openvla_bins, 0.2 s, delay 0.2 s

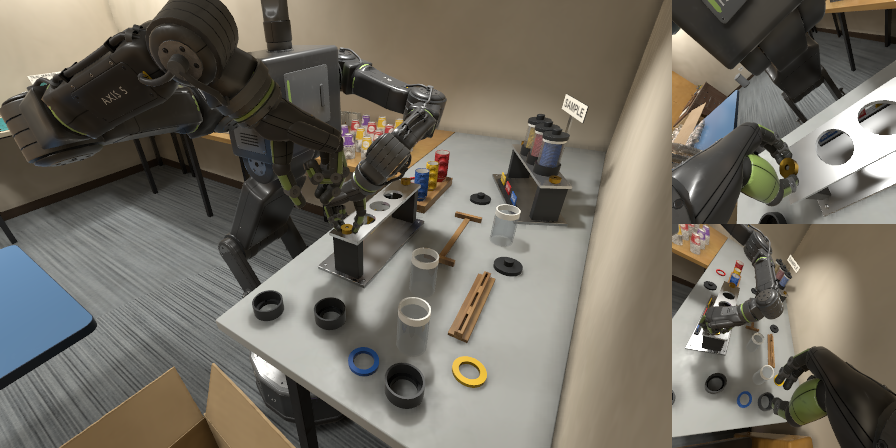R -34 -39 467, 5 85 53, 89 -28 36, 18, tips 15 30 124, 24 63 125, 6 63 125, -10 40 66, -21 39 60. L 26 6 798, 5 85 52, 83 26 -49, 22, tips 17 -28 124, 23 -65 125, 7 -64 125, -10 -42 56, -22 -42 51. Base. Camera 573, -6 -85 -53

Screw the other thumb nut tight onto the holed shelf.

128 128 128 128 128 128 47 128 128 128 128 128 128 128 128 128 128 128 128 128 128 128 128 128 128 130 149 143 19 128 128 128 128 128 128 128 128 128 128 128 128 128 128 128 128 128 128
